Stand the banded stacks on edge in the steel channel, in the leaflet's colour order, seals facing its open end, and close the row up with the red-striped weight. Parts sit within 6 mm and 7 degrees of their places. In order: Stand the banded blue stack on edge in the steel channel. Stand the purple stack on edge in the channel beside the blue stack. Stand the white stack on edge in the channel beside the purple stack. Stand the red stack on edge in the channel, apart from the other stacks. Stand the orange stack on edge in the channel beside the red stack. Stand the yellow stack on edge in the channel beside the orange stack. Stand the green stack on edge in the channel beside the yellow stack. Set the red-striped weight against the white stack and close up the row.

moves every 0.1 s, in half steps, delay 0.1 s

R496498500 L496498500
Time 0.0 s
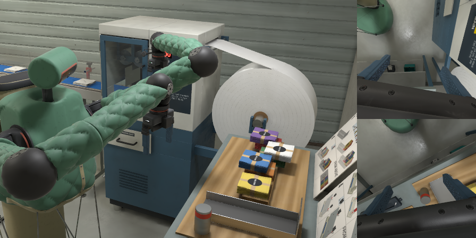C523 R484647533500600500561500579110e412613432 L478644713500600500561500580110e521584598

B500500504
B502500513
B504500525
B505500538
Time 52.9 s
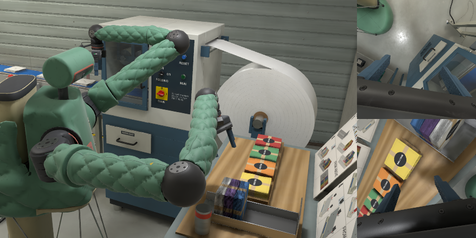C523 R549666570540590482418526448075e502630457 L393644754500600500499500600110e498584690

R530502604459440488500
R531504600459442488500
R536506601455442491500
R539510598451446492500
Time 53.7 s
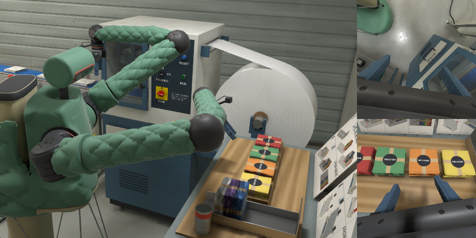C523 R566670612567569473486476404075e517614503 L393644754500600500499500600110e498584690

R546526594441458494500e505484632
R546530594442460496500e500490635
R548532594438462497500
R551532596436464497500
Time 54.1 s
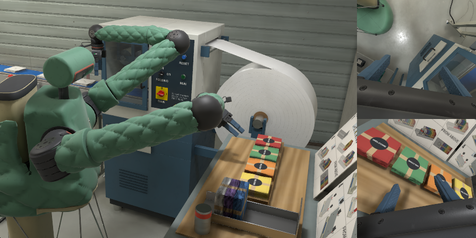C523 R576676633577555469513438422075e519609530 L393644754500600500499500600110e498584690

R550534594436468497500e492528635
R547534588440470496500e491540624
R540530573449476499500
R532520557459480498500
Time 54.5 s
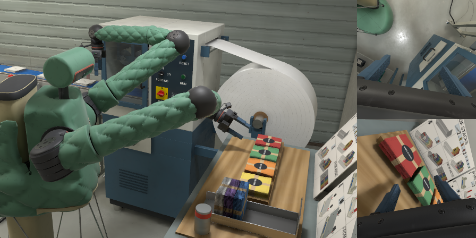C523 R588684653586539466527411464075e517612557 L393644754500600500499500600110e498584689

R522514538471486498500
R513508522484492499500
R506502509492496500500
hold
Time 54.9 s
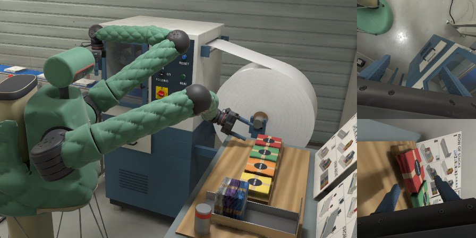C523 R593688662589531467529405488075e514614570 L393644754500600500499500600110e498584689

hold
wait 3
R499498494
hold
hold
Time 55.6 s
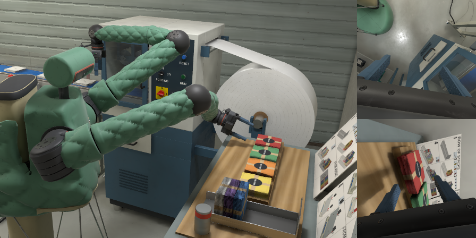C523 R594688663589531467529405490075e514615570 L393644754500600500499500600110e498584689

hold
R507504494499500494500
R519512492497500486500
R532522487494502481500e513560516
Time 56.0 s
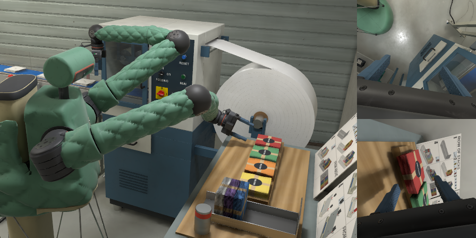C523 R594689662590529467528404490075e514615571 L393644754500600500499500600110e498584689

R541524483493502477500e519574512
R545520480494500483500
R539508482496500491500
R530500486499500496500
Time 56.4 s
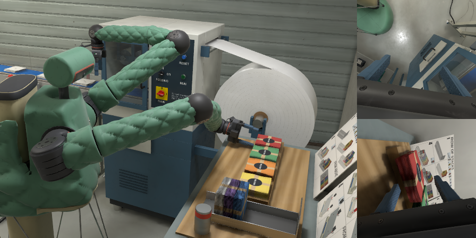C523 R603694659593516465515401495075e517624572 L393644754500600500499500600110e498584689

R522498489500500498460
R513494493500500500460
R505494495500500500460
R500494498500500500460
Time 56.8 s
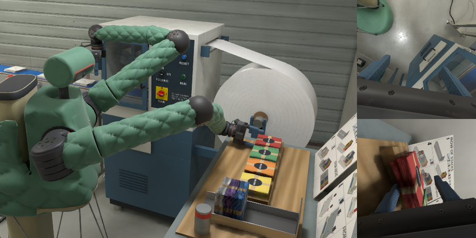C523 R608694657593514465513401495061e518626571 L393644754500600500499500600110e498584689

R498496498500500500477
hold
hold
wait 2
R496482499
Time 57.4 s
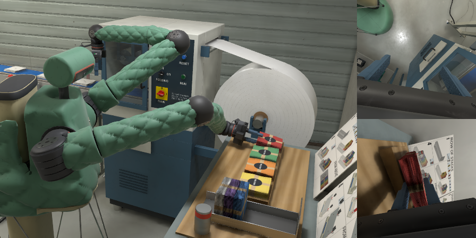C523 R608694657593514465513401495031e518626571 L393644754500600500499500600110e498584689

R494466499
R492438500
R488416501
R485400499502500500500
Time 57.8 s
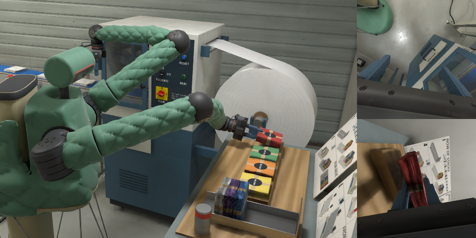C523 R607686657593514465513401495031e517622570 L393644754500600500499500600110e498584689

R484396493506500499500
R483408469524504499500e497460458
R481424441543510501500
R478444417560512504500
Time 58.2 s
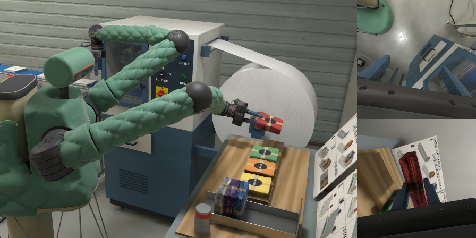C523 R604667654592518466513402484031e515610563 L393644754500600500499500600110e498584689

R479460402570516504500
R480472398572518503500
R479474400570520504500
R479474402569522506500
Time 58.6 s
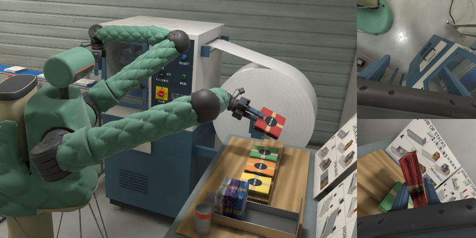C523 R599659635588536469510422438031e518608536 L393644754500600500499500600110e498584689

R479474402569526506500e508536382
R483476399567530508500
R484478395567534508500
R486480397566536511500
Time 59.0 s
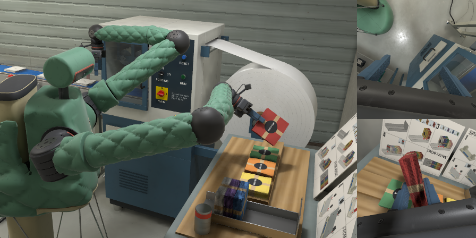C523 R595654615581554475497462408031e518614509 L393644754500600500499500600110e498584690

R487482399562538512500
R488482396560542512500
R488484396558544512500e483548410
R492486395556546515500
